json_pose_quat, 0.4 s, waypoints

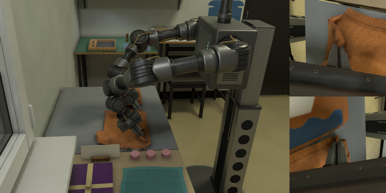R 437 -99 24, -62 -4 -78, -78 -4 62, 3. L 439 175 28, -57 -3 -82, 82 5 -57, 4. Base. Camera 496 1294 770, -6 -90 -43, -100 5 3
{"right": {"position": [0.437, -0.099, 0.024], "rotation": [0.241, 0.686, -0.649, -0.224], "gripper": 0.003}, "left": {"position": [0.439, 0.175, 0.028], "rotation": [0.207, -0.654, -0.694, 0.218], "gripper": 0.004}, "base": [0.000, 0.000, 0.000]}

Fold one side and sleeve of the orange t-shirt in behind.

{"right": {"position": [0.447, -0.099, 0.028], "gripper": 0.005}, "left": {"position": [0.441, 0.176, 0.028], "rotation": [0.208, -0.654, -0.694, 0.219], "gripper": 0.000}, "base": [0.000, 0.000, -0.001]}
